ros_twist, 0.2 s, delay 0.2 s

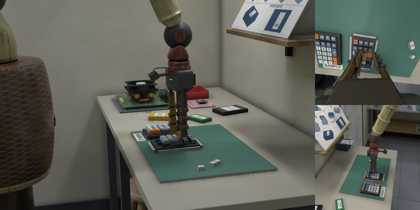R 568 -100 72, 1 0 -100, 13 -99 0, 34. Base. Camera 131 -1502 483, 25 94 -23, 96 -26 -3

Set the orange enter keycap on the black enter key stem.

twist: {linear: {x: -0.070, y: -0.009, z: 0.000}, angular: {x: 0.00, y: 0.01, z: -1.97}}
gripper: {position: 0.032}
cmd_vel: {linear: {x: 0.000, y: 0.000}, angular: {z: 0.00}}
